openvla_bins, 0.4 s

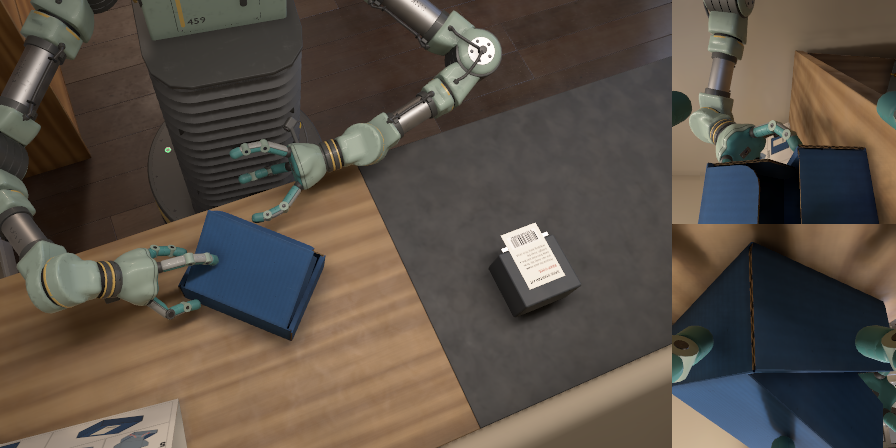R -252 87 1149, 71 -1 70, 5 -100 -7, 97, tips 0 -56 147, 49 29 147, -49 28 146. L -166 -76 1212, -94 32 -12, -19 -19 96, 124, tips 0 70 146, 60 -35 147, -61 -35 147. Base. Camera 2024, 6 -39 -92

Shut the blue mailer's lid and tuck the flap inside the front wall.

129 128 127 128 128 128 174 128 128 128 128 128 128 128 128 129 129 128 128 128 128 128 223 128 128 128 128 128 128 128 128 128 128 128 128
